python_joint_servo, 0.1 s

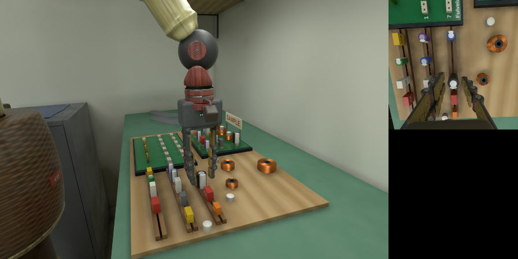R joints 15 31 28 88 0 33 -111, 604 -153 65, 0 0 -100, 99 10 0, 38. Torso joints 263. Camera 511 -604 325, 16 94 -31, 98 -18 -4
arm.servo_j([0.263, 0.533, 0.490, 1.533, 0.003, 0.585, -1.938])
arm.gripper.move(0.038)
torso.move(0.263)

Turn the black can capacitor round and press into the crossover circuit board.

arm.servo_j([0.264, 0.550, 0.499, 1.526, 0.003, 0.565, -1.938])
arm.gripper.move(0.007)
